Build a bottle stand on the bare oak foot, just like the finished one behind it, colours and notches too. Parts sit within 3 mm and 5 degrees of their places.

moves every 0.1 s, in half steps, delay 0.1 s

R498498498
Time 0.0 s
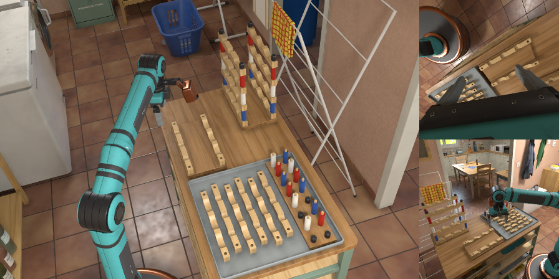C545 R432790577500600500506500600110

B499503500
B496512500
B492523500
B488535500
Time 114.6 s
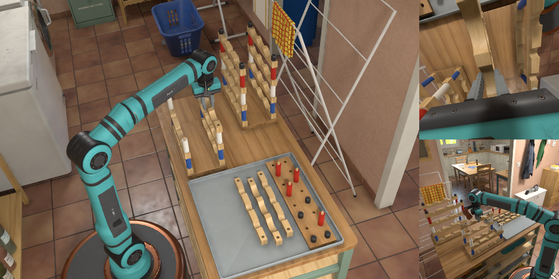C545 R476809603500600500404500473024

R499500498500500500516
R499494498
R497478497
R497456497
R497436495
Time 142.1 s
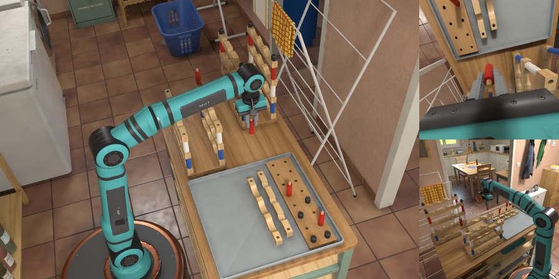C545 R514802571500600500403500474021

R399430568
R396432570
R396438572
R394444571
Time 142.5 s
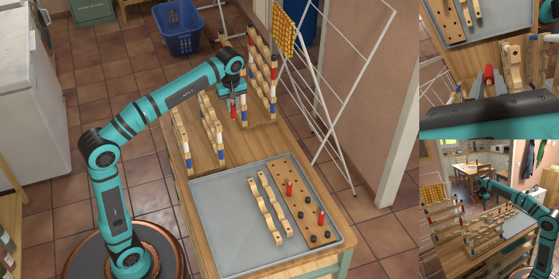C545 R497790583500600500403500474021

R392452572
R389460574
R387468575
R386474577
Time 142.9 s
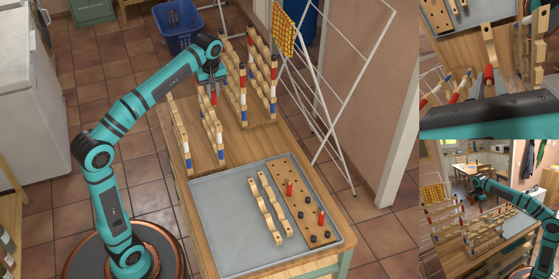C545 R478782596500600500403500474021

R386480579
R386484579
R386488579
R386492579
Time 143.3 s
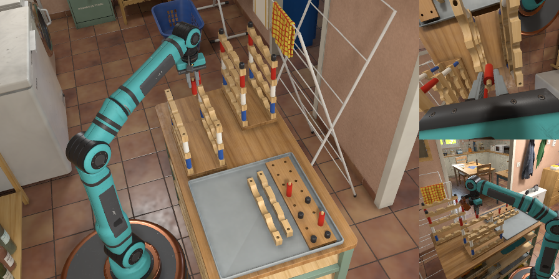C545 R459779609500600500403500474021

R386498577
R394506573
R404514563
R432524544
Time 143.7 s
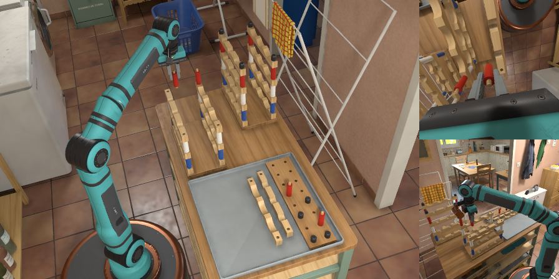C545 R440779623500600500403500474021

R458530526
R480522511
R493510504
hold
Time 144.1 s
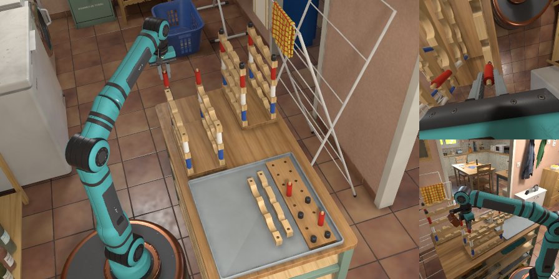C545 R433784628500600500403500474021

hold
hold
R497508497
R497518497
R497524497
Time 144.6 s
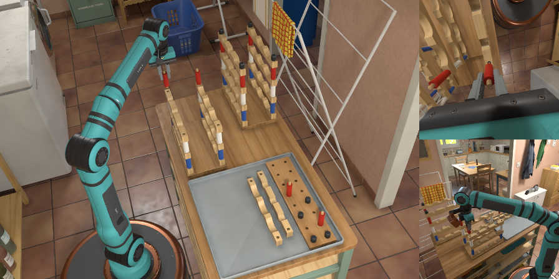C545 R433785628500600500403500474021

R499524498
R499520498
R499518498
R498514499
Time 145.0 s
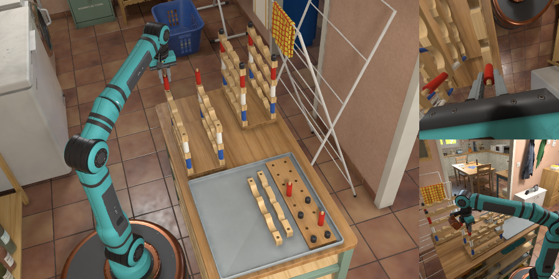C545 R433790628500600500403500474021

R498512499
R498510499
R497508497
R497504497
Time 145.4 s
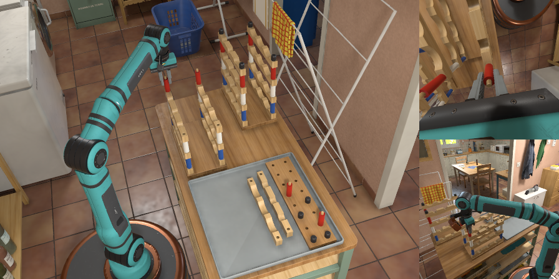C545 R433792628500600500403500474021

hold
hold
R499500498500500500521
R499496498
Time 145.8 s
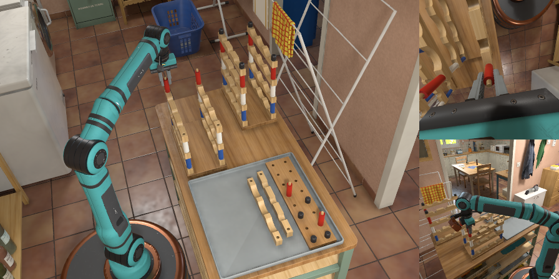C545 R433792628500600500403500474024

R497478497
R497454497
R499430498
R503418495
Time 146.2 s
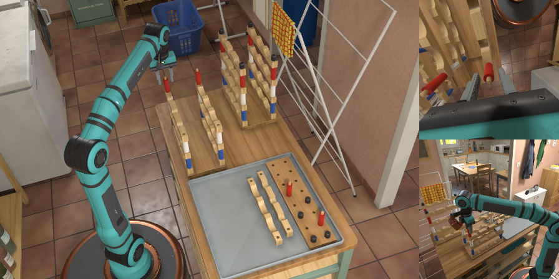C545 R433784628500600500403500474042

R515426481
R532442465
R557468443
R576486425
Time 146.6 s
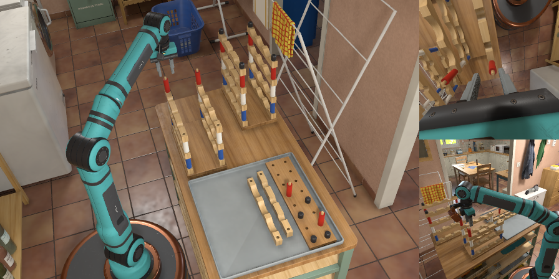C545 R438776623500600501403500474042

R590504412
R595516408
R597526408
R597530410
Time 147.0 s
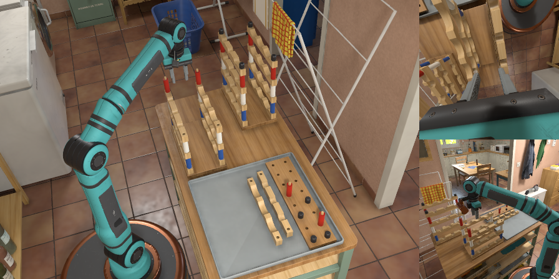C545 R457779606499600501403499474042

R597536410
R595536409
R595540407
R595540407
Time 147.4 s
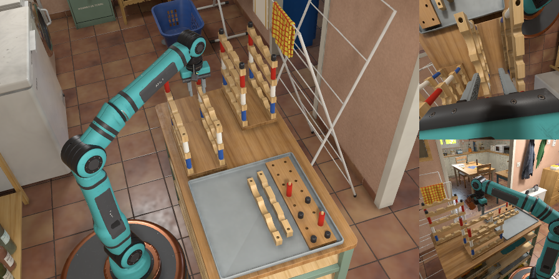C545 R472784593499600501403499474042

R595542407
R595542409
R594544411
R594546411
